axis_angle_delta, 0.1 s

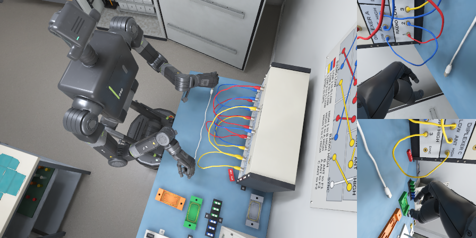R 415 -282 102, 8 -76 -64, 99 10 0, 10, tips 15 29 124, 15 64 126, 6 43 74, -10 40 66, -21 39 60. L 409 252 104, 7 77 -63, -100 7 -1, 10, tips 15 -29 125, 15 -65 125, 7 -43 74, -10 -40 66, -22 -39 60. Base. Camera 529 -346 1150, -21 29 -93, 95 29 -12

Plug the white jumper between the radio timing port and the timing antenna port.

right position: 0.5 1.3 -3.4; rotation: 0.00 0.00 -1.00 5.0; gripper: 1.0; thumb: 0.0 0.0 0.0; index: 0.0 0.0 0.0; middle: 0.0 0.0 0.0; ring: 0.0 0.0 0.0; little: 0.0 0.0 0.0
left position: 0.3 -1.6 -3.2; rotation: -0.09 0.09 0.99 5.5; thumb: 0.0 0.0 0.0; index: 0.1 0.0 0.0; middle: 0.0 0.0 0.0; ring: 0.0 0.0 0.0; little: 0.0 0.0 -0.1
base: 0.0 0.0 0.0
